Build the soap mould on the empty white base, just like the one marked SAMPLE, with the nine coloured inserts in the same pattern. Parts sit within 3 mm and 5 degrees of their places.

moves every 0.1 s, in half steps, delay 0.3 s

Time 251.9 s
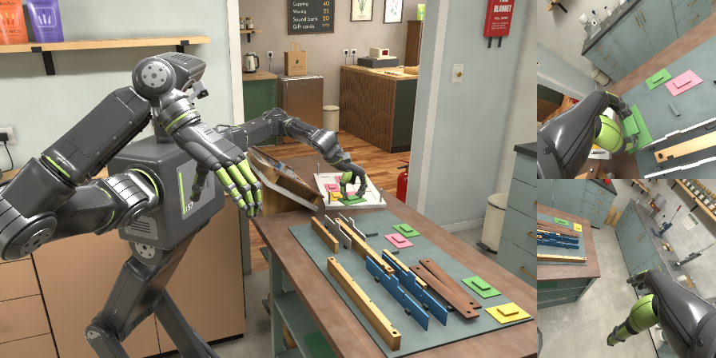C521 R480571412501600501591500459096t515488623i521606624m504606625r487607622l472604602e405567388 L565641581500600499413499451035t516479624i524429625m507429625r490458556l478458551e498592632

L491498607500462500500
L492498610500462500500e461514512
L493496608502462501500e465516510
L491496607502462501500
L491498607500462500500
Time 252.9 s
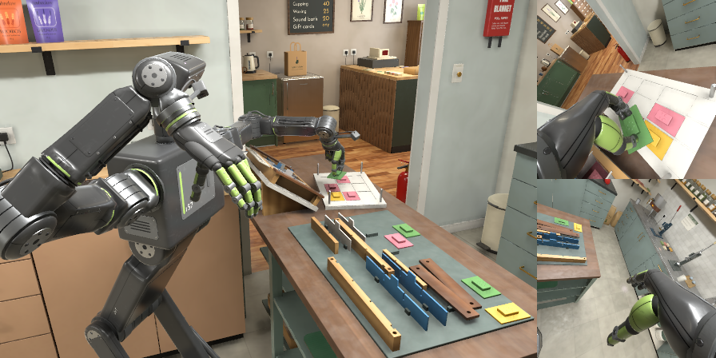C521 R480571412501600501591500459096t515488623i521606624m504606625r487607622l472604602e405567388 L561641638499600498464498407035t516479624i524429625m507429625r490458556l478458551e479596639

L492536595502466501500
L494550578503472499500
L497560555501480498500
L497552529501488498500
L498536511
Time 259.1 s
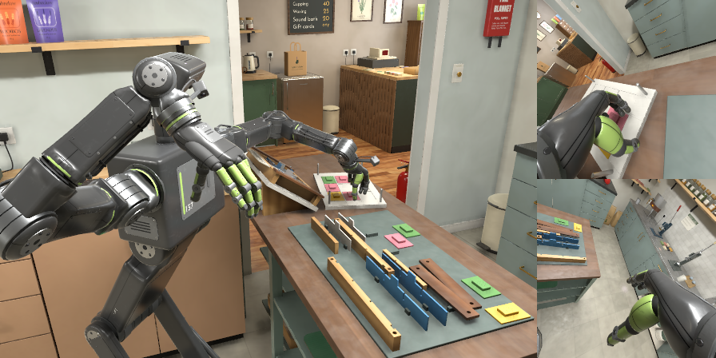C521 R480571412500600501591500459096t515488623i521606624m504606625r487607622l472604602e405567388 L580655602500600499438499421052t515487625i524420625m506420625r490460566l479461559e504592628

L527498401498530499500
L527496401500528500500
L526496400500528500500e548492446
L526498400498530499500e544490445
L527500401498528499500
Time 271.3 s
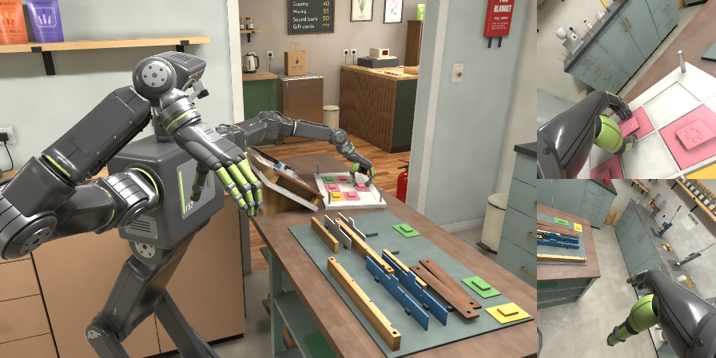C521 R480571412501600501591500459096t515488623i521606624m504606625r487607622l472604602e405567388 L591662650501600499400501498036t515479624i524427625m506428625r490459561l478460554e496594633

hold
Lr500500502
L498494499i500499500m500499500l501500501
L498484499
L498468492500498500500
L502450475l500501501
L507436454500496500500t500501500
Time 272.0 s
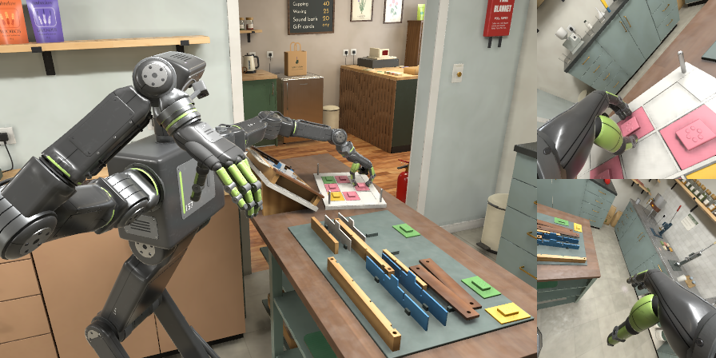C521 R480571412501600501591500459096t515488623i521606624m504606625r487607622l472604602e405567388 L591661650501600499400501498036t515479624i524428625m506427625r490460566l479460559e496594633

L512440431500494500500
L515452412500492500500
L519466400500490500500
L520478398500490500500
L521488396499490502500
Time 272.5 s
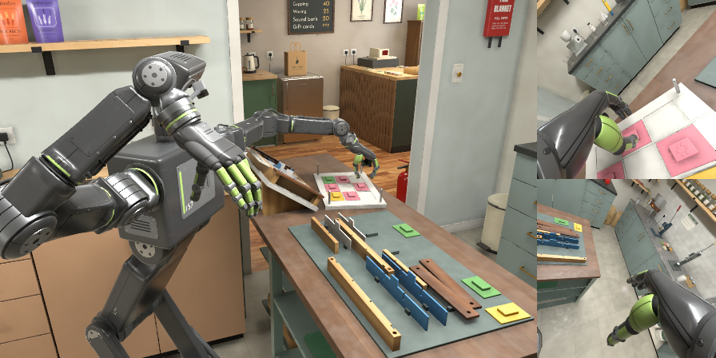C521 R480571412501600501591500459096t515488623i521606624m504606625r487607622l472604602e405567388 L593648639501600499400501494037t514480624i524427625m506427625r490460566l479461560e493593634

L519492395499492502500
Re500500500 L519494395500492500500e542486473
L519496395500490500500e548482467
L519496395498490499500e550480461
L516504396500490500500e553486456
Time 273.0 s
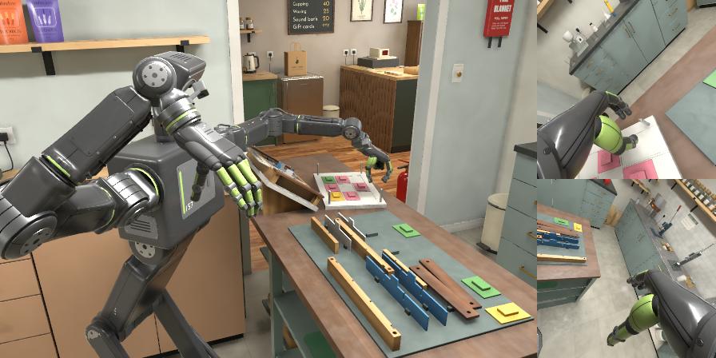C521 R480571412500600501591500459096t515488623i521606624m504606625r487607622l472604602e405567388 L599644610500600499401500485038t514480624i524427625m506427625r490460566l479461560e503591629

L518502397500490500500
L516508396500492500500
L518516397500492500500
L518526401500492500500
L514540418500492500500
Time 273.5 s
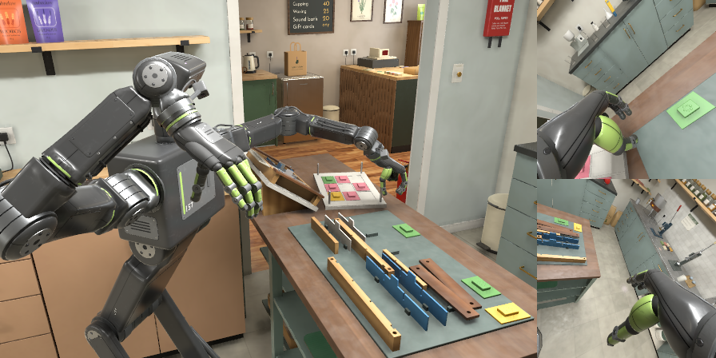C521 R480571412501600501591500459096t515488623i521606624m504606625r487607622l472604602e405567388 L604645582500600499403500476038t514480624i524427625m506427625r490460566l479461560e517588616

L510550435498494499500
L505544463e522508464
L502530487e509504482
L498514499
hold
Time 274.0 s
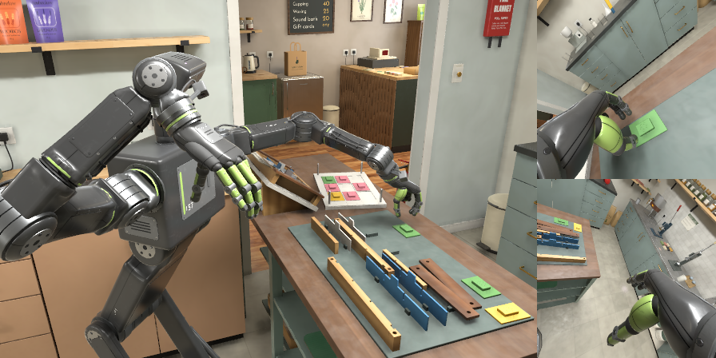C521 R480572412500600501591500459096t515488623i521606624m504606625r487607622l472604602e405567388 L609656559499600499405499470038t514480624i524427625m506427625r490460566l479461560e528590601

hold
hold
hold
hold
hold
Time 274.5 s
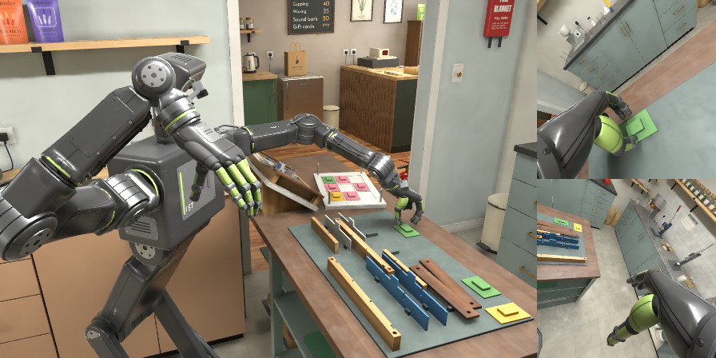C521 R480571412501600501591500459096t515488623i521606624m504606625r487607622l472604602e405567388 L609659559500600499405499470038t514480624i524427625m506427625r490460566l479461560e529590601

L498498503
hold
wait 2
L499506502t501497500i500501500m500502500l500500499
L499512502t501493499i500503500m500504499r500500498l500499498
L497516501t501498500i500501500m500501500r499500500l500499500
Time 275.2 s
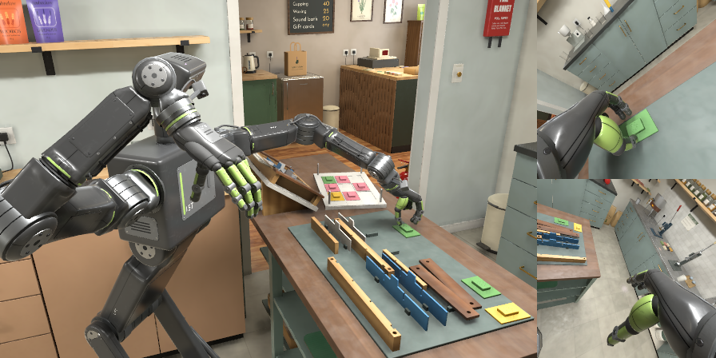C521 R480571412501600501591500459096t515488623i521606624m504606625r487607622l472604602e405567388 L609659559500600499405499470038t514480624i524427625m506427625r490460566l479461560e528590601

L497514501t500502500l500500501
L499508502i500499500r500500501
hold
hold
hold
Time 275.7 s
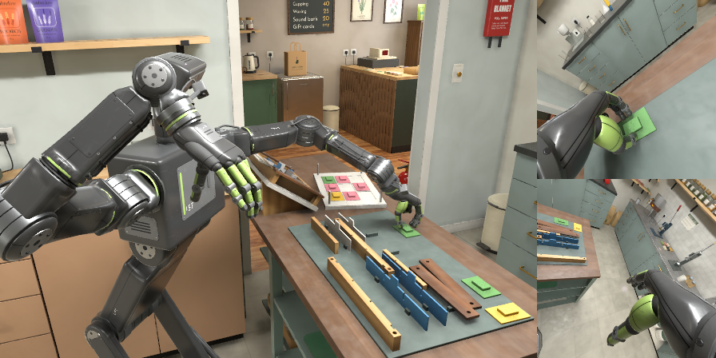C521 R480571412501600501591500459096t515488623i521606624m504606625r487607622l472604602e405567388 L609663559500600499405499470034t515477624i524428625m506429625r490460566l478461560e529592600

L497498501
L497502501
L497506501502500501500
L498506499
L498506499m501499500
L497498501
L497496501m501498501
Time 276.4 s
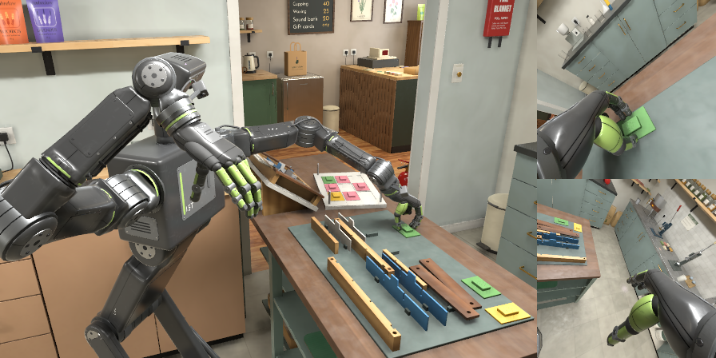C521 R480571412501600501591500459096t515488623i521606624m504606625r487607622l472604602e405567388 L609664559499600499405499470035t515479624i524428625m506429625r490460566l478461560e529592600

hold
hold
hold
hold
L497498501t500496500i500504500m500505500
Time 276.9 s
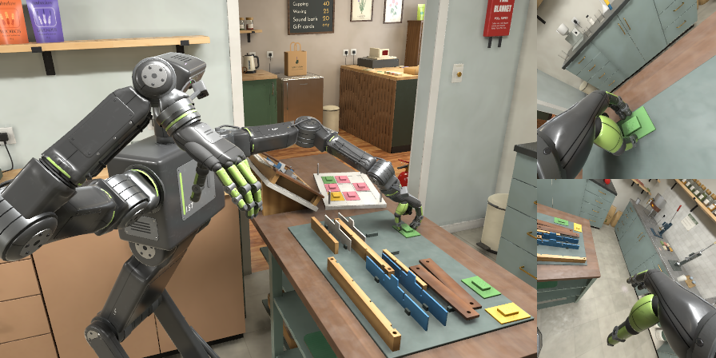C521 R480571412501600501591500459096t515488623i521606624m504606625r487607622l472604602e405567388 L609664559499600499405499470036t515479624i524428625m507428625r490460566l478461560e529592600

hold
Lt500496500i500504500m500505500
Lt500497500i500505500m500505500
Lt500497500m500505500
Li500505500m500505500
Lt500502500i500505500m499500500
Lt500499500i500501500m499501499
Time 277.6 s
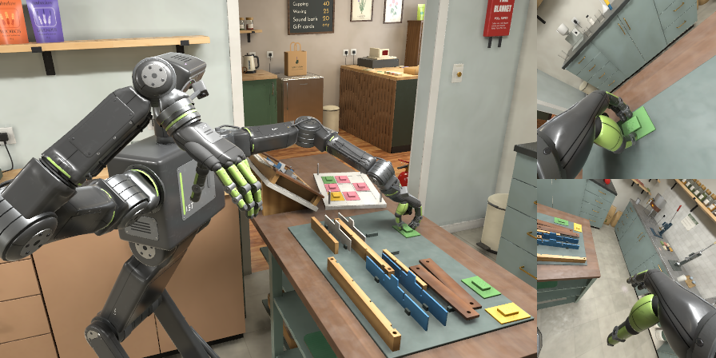C521 R480571412501600501591500459096t515488623i521606624m504606625r487607622l472604602e405567388 L609664559499600499405499470025t515474624i524434625m507435625r490460566l478461560e529592600

Lt501492498i499502499m500503498r500500499l501500499
Lt501485497i499503499m500506498r500500497l501500497
L497496501t501484496i499505498m500507498
L497488501t501486497i499506498r500500497l501500497
L499478502i499507498m499508497r500500497l501500497
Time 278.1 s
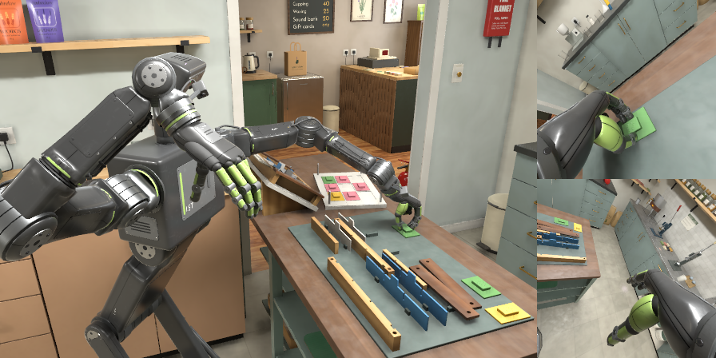C521 R480571412501600501591500459096t515488623i521606624m504606625r487607622l472604602e405567388 L609664559499600499405499470023t515474624i523437625m506437625r490460565l479461559e529592600

L500466500
L498460499r500500497l500500498
L497466501
L497478501t501486496r500499497l500499498
L497490501
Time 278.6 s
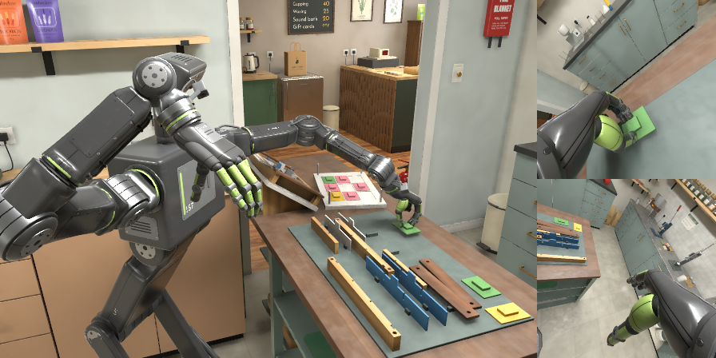C521 R480571412500600501591500459096t515488623i521606624m504606625r487607622l472604602e405567388 L609659559499600499405499470021t515473624i523437625m506437625r490460560l479461555e528590601

hold
Lr499499499l500499499
hold
hold
L498484503r500499499l500499499
L496468509
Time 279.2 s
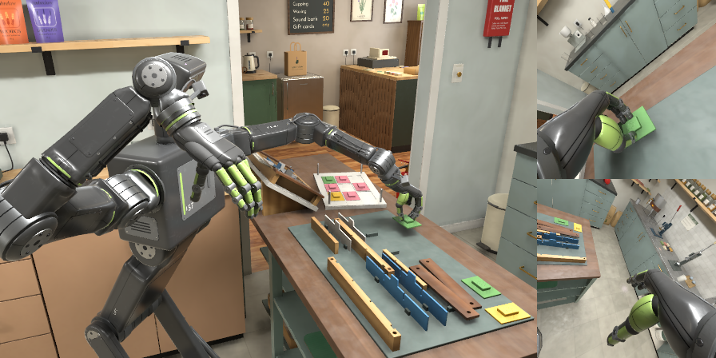C521 R480571412501600501591500459096t515488623i521606624m504606625r487607622l472604602e405567388 L609655559499600499405499470021t515473624i523437625m506437625r490458557l479459552e528590601

L486454532500502500500
L476448558500506500500
L469454583500508500500
L465468597500508500500
L461480602500510500500
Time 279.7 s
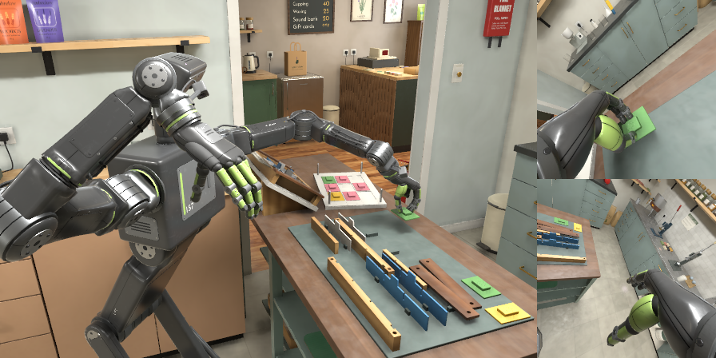C521 R480572412500600501591500459096t515488623i521606624m504606625r487607622l472604602e405567388 L607647566499600500404499472021t515473624i523437625m506437625r490458556l478458551e524587608

L461486602500510500500
L463492600500510500500
L461494599499510502500
L461496602499508502500
L461498602500508500500t500486496r500499500
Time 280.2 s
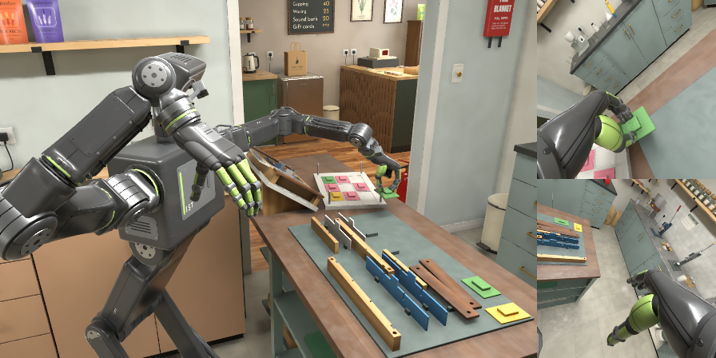C521 R480571412501600501591500459096t515488623i521606624m504606625r487607622l472604602e405567388 L597642593500600500402500481021t515473624i523437625m506437625r490458556l478458551e506590627

L460498600500510500500
L460500600500510500500
L460506600500510500500e447522518
L461512599500510500500e454524515
L463522595500510500500
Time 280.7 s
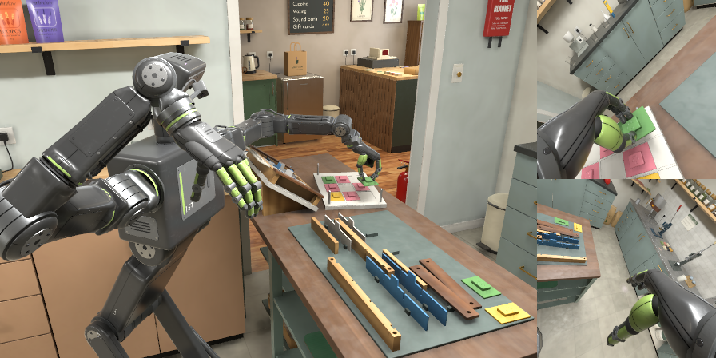C521 R480571412501600501591500459096t515488623i521606624m504606625r487607622l472604602e405567388 L587642621500600499401500489021t515473624i523437625m506437625r490457556l478458551e488595637

L465534592502508501500
L470550574502506501500
L477558552501506498500
L487548530
L494532513
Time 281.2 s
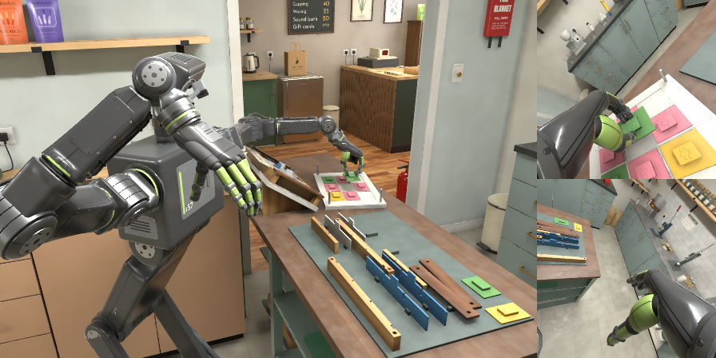C521 R480571412501600501591500459096t515488623i521606624m504606625r487607622l472604602e405567388 L577650646499600499400499497021t515473624i523437625m506437625r490457556l478458551e479599639

L497516501
hold
hold
hold
hold
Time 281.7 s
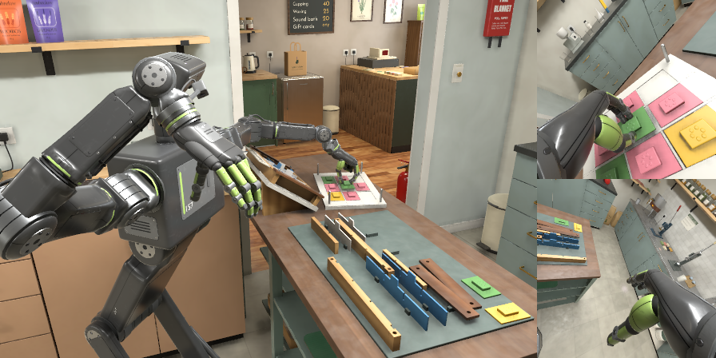C521 R480571412501600501591500459096t515488623i521606624m504606625r487607622l472604602e405567388 L576659651500600499400500499021t515473624i523437625m506437625r490457556l478458551e478599639

hold
hold
hold
L499496497
L501496496
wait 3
L498498496
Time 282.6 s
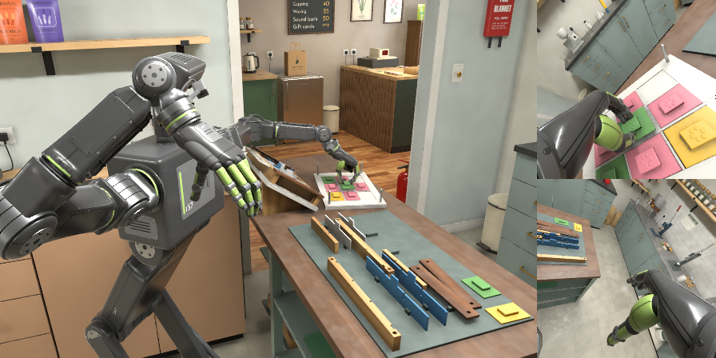C521 R480571412501600501591500459096t515488623i521606624m504606625r487607622l472604602e405567388 L576659650500600499400500499021t515473624i523437625m506437625r490457556l478458551e478599639

L499502494
L498504496
L499506497
L498506499
L498504499
hold
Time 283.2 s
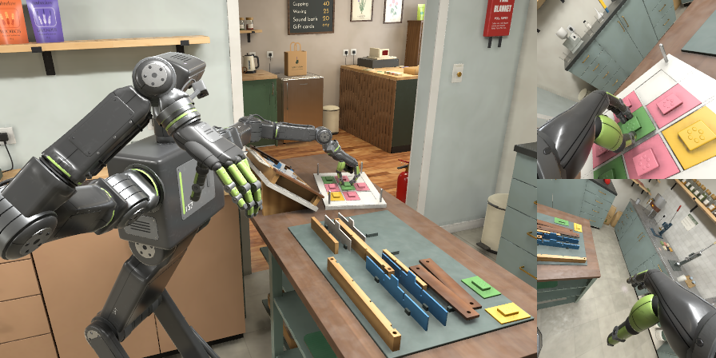C521 R480571412501600501591500459096t515488623i521606624m504606625r487607622l472604602e405567388 L576661650500600499400500499021t515473624i523437625m506437625r490457556l478458551e479599639

hold
hold
Lt500493499i500503500m500504499
Lt500501500i500501500m500501500
Lt500502500i500498500m500498500
Lt500504500i500495500m500496500
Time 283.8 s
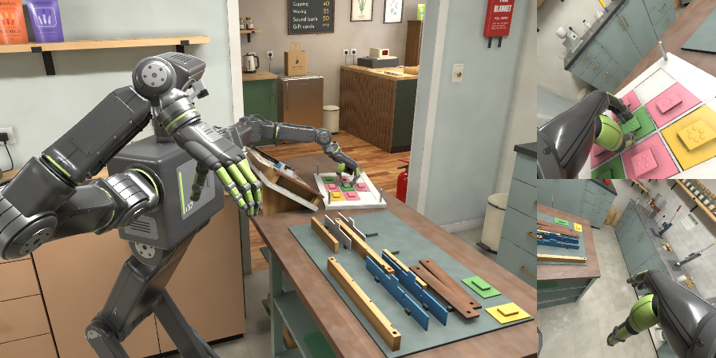C521 R480571412501600501591500459096t515488623i521606624m504606625r487607622l472604602e405567388 L576661650500600499400500499021t515473624i523437625m506437625r490457556l478458551e479599639

Lt500505500i500491500m500491500r500501502l500501501
L498498499t500504500i500491500r500500504l501503503
Lt500501500i500493500r500501504l500501504
Li500498500l500501503
L499492497i500501500m501500500r500503504l500499504
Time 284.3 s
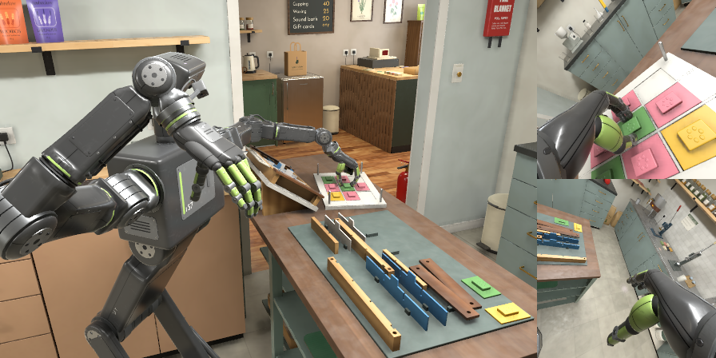C521 R480571412501600501591500459096t515488623i521606624m504606625r487607622l472604602e405567388 L576661650500600499400500499034t515479624i523430625m506430626r490458557l478459552e479599639

L499484497r500502504
L498470499r500501504
L497456498i500501500l500500501e496504502
L497446498r500500502e494508501
L498440499l500501501
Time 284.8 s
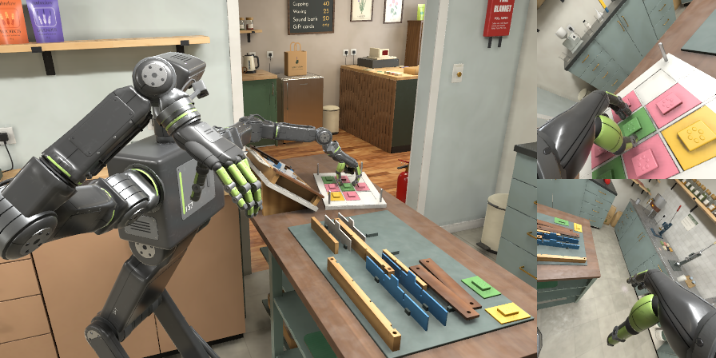C521 R480571412501600501591500459096t515488623i521606624m504606625r487607622l472604602e405567388 L576658650500600499400500499036t515479624i523427625m507428626r490460564l478459558e478599639

L499446497
L499462497
L499478497l501500501
L498490499
hold
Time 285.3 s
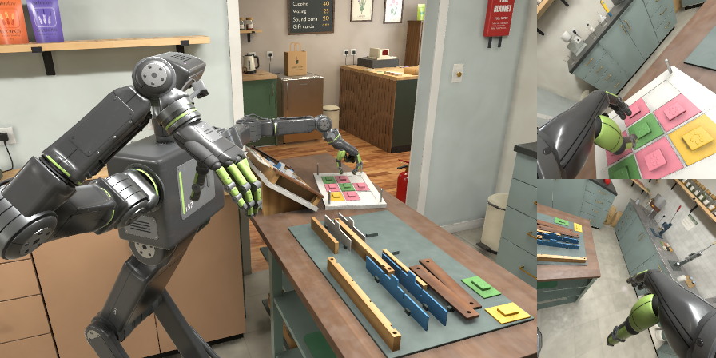C521 R480571412501600501591500459096t515488623i521606624m504606625r487607622l472604602e405567388 L576645650500600499400500499036t515479624i523428625m507428626r490460566l478460559e478600640

Ll500501500
hold
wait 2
Le499488502
Le501478503
hold
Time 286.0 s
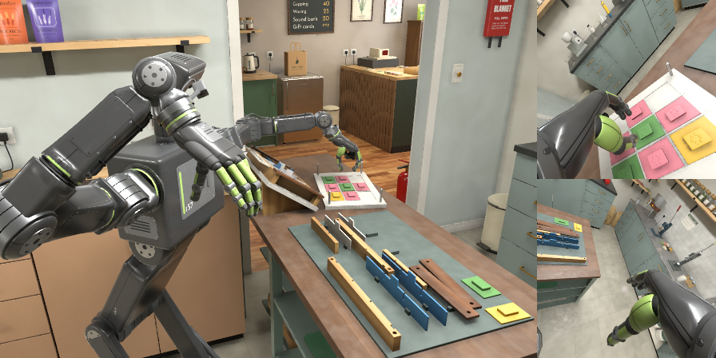C521 R480571412501600501591500459096t515488623i521606624m504606625r487607622l472604602e405567388 L576644650500600499400500499036t515479624i523428625m507428626r490460566l479461559e478600640

Re498500499 Le502482501
Re498500499 Le500476500
Le502478501
Re497498501 Le503482499
Le501482498
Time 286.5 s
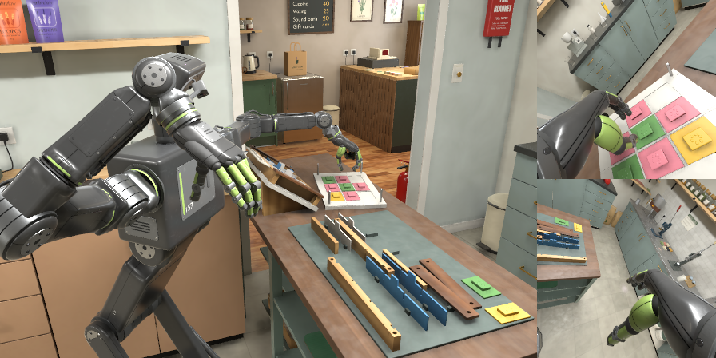C521 R480571412501600501591500459096t515488623i521606624m504606625r487607622l472604602e405567388 L576644650500600499400500499036t515479624i523428625m507428626r490460566l479461559e477594640

hold
Le501490498
hold
hold
hold
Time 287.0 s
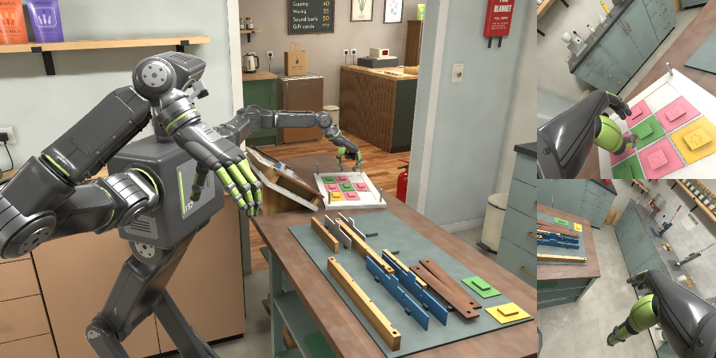C521 R480571412501600501591500459096t515488623i521606624m504606625r487607622l472604602e405567388 L576644650500600499400500499036t515479624i523428625m507428626r490460566l479461559e478590640

L497504498500498500500
L495514497498498499500
L495532497
L498548496
L499542497
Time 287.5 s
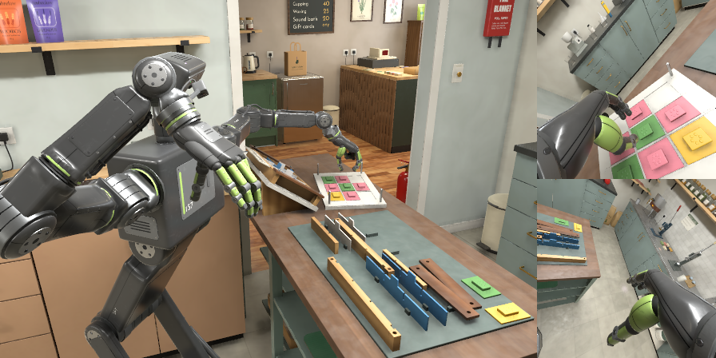C521 R480571412501600501591500459096t515488623i521606624m504606625r487607622l472604602e405567388 L576646650500600499400500498036t515479624i523428625m507428626r490460566l479461559e477590640

L500528500
L498512499
hold
hold
hold
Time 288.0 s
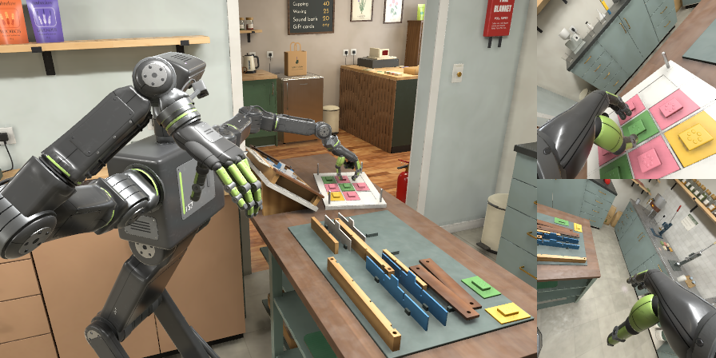C521 R480571412501600501591500459096t515488623i521606624m504606625r487607622l472604602e405567388 L576656650500600498400500498036t515479624i523428625m507428626r490460566l479461559e479590640

L498498499
hold
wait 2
L499500497
L499504497500498500500
L498508499
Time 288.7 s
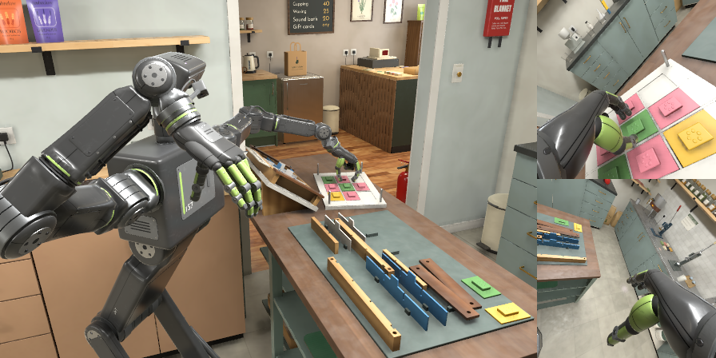C521 R480571412501600501591500459096t515488623i521606624m504606625r487607622l472604602e405567388 L576656650500600498400500498036t515479624i523428625m507428626r490460566l479461559e479590640

L498508499
L498508499
L498508499
L498508499
L498508496
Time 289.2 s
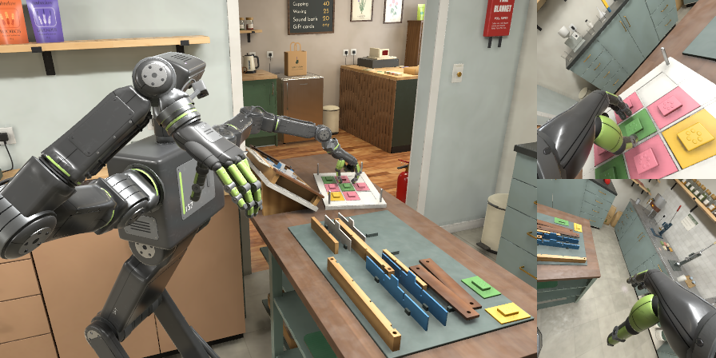C521 R480571412501600501591500459096t515488623i521606624m504606625r487607622l472604602e405567388 L576659650500600498400500497036t515479624i523428625m507428626r490460566l479461559e480590639

L498506496
L498506499
L498506499
L498506499
L498496499
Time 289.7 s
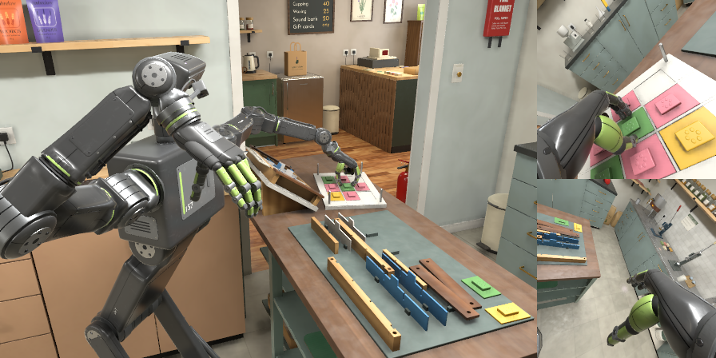C521 R480571412501600501591500459096t515488623i521606624m504606625r487607622l472604602e405567388 L576661649500600498400500497036t515479624i523428625m507428626r490460566l479461559e480591639

hold
L498498499
hold
hold
hold
Lt500498500i500503500m500503500
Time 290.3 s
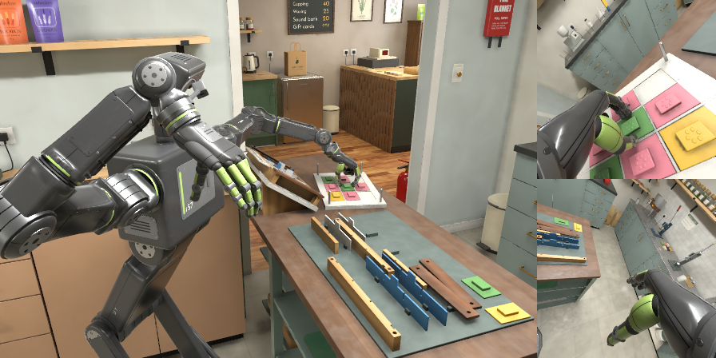C521 R480571412501600501591500459096t515488623i521606624m504606625r487607622l472604602e405567388 L576662649501600498400500497036t515479624i523428625m507428625r490460566l479461559e480591639

Lt500495500i500505500m500506500
Li500502500
Lt500499500i500500499m500506500
Lt500501500m500506500
Lt500501500m500506500
Lt500495499i500502500m499502499r500500499
Lt501490498i500505500m499503498r500500497l500499498
Lt501489498m500504498l501500497
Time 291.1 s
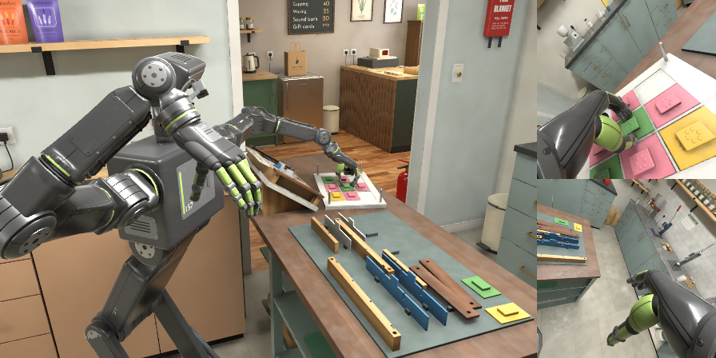C521 R480571412501600501591500459096t515488623i521606624m504606625r487607622l472604602e405567388 L576661649501600498400501497030t515477624i523429625m507436626r490460566l479461559e480591639

L497492498t501490498i500504499m500506497r500500497l501499497
L498484499t501489498i500503499m500508497r500500497l501499498
L500472500i499504499m499509496r500500497l500500498
L498460499t500488497m499509497r500500497l500500498
L498462496i499505500r500500497l500500498
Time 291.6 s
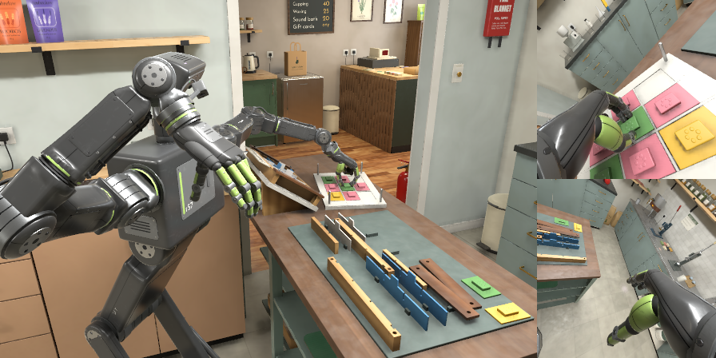C521 R480571412501600501591500459096t515488623i521606624m504606625r487607622l472604602e405567388 L575660649500600498400500497022t516472624i524434624m506436625r490460562l479460556e480591639

L499470497m500509497l500499498
L500482500
Lt499487497r500499498l500499498
hold
hold
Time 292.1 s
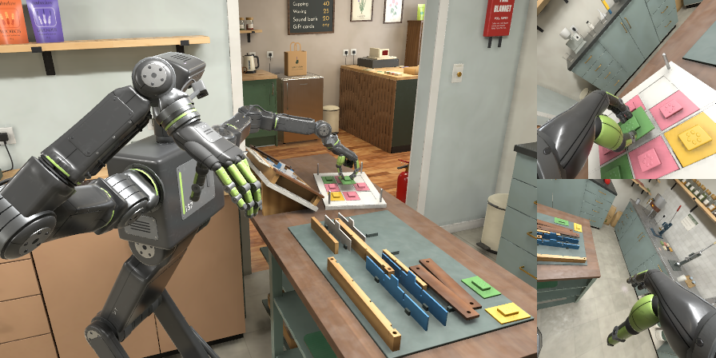C521 R480571412501600501591500459096t515488623i521606624m504606625r487607622l472604602e405567388 L576653649500600498400500497021t516472624i523435625m506437625r491460559l479460553e478590640

Lt499487496r499499499l500499499
hold
hold
L498496499500502500500r500498499
L498500499500506500500
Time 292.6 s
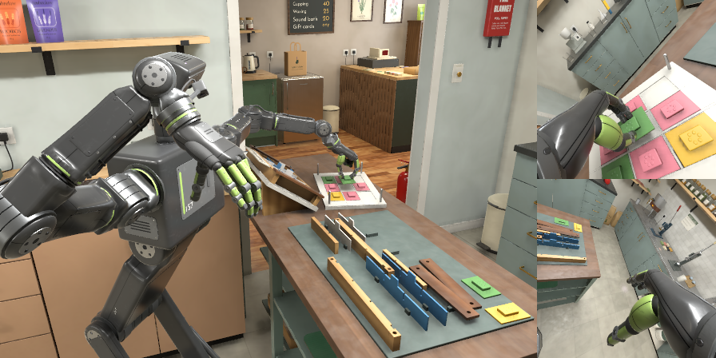C521 R480571412501600501591500459096t515488623i521606624m504606625r487607622l472604602e405567388 L576653650500600498400500497021t515472624i523435625m506436625r490459556l478458551e478590640

L498514499500508500500
L500528500500508500500
L500528500
L498520499
L497508498
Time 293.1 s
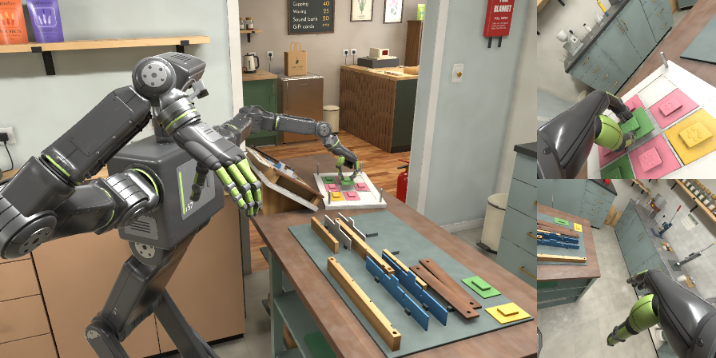C521 R480571412501600501591500459096t515488623i521606624m504606625r487607622l472604602e405567388 L576656650500600498400500502021t515472624i523435625m506436625r490457556l478458551e480591639

L497500498
hold
hold
hold
hold
hold
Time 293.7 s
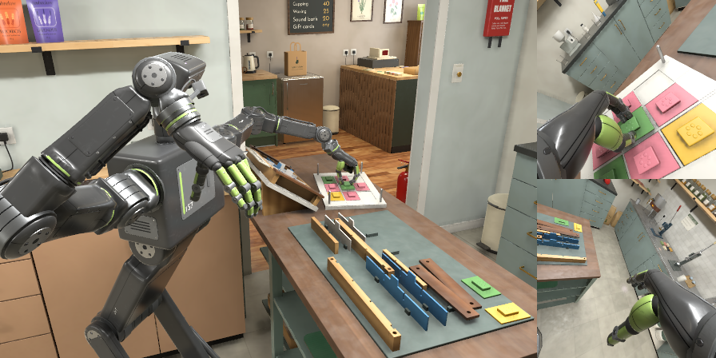C521 R480571412501600501591500459096t515488623i521606624m504606625r487607622l472604602e405567388 L576660650500600498400500502021t515472624i523435625m506436625r490457556l478458551e480591639

L498498499
L498498499501498498500
L501500498
L499502497500498500500
L498506499
L498506499
L498504499
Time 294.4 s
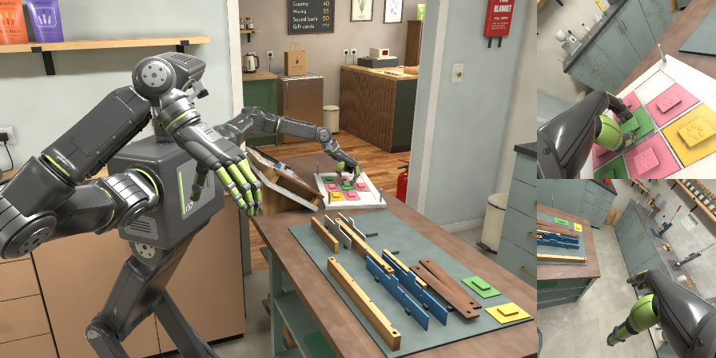C521 R480571412501600501591500459096t515488623i521606624m504606625r487607622l472604602e405567388 L576661650501600498400501501021t515472624i523435625m506436625r490457556l478458551e481591639

L498504499
hold
Lt498487496i500503498m500508497
hold
hold
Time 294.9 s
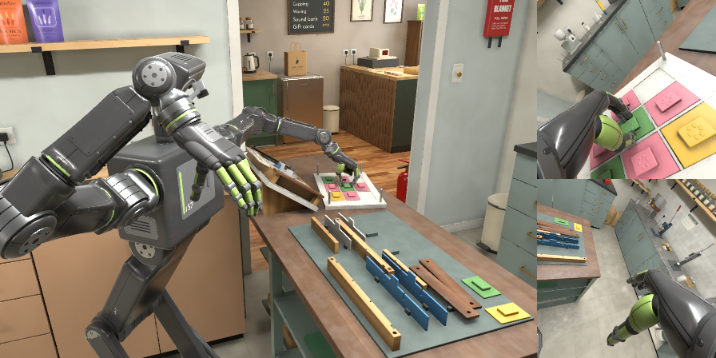C521 R480571412501600501591500459096t515488623i521606624m504606625r487607622l472604602e405567388 L576662650501600498400501501021t515472624i523435625m506436625r490457556l478458551e481591639

hold
Lt499494499i500502500m500504499
Lt500500501i500500501m500501500
Lt500502500i500498500m500498500
Lt500504500i500496500m500496500
Lt500504500i500495500m500495500
Lt500504500i500498500
Lt500504500m500497500
hold
L499500497t500501500m500498501
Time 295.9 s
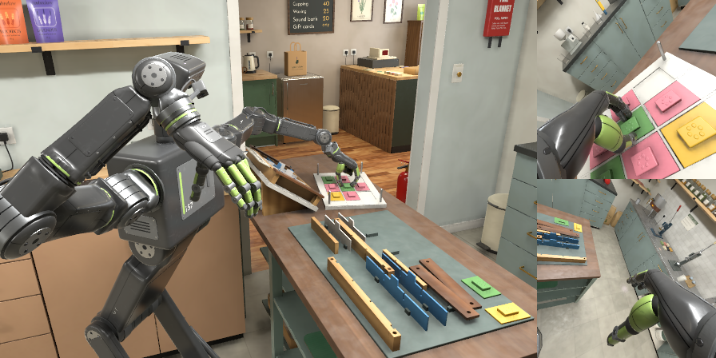C521 R480571412501600501591500459096t515488623i521606624m504606625r487607622l472604602e405567388 L576662650501600498400501501029t515476624i523430625m506432625r490457556l478458551e481591639

Lm500498501
L499494497t500499500i500501500
L498486499m500497501
L498470499i500499500m500496500r500500501l500500501
L498454499m500498500r500502504l500502504
L498444499t500501500i500497500r500501503l500501503
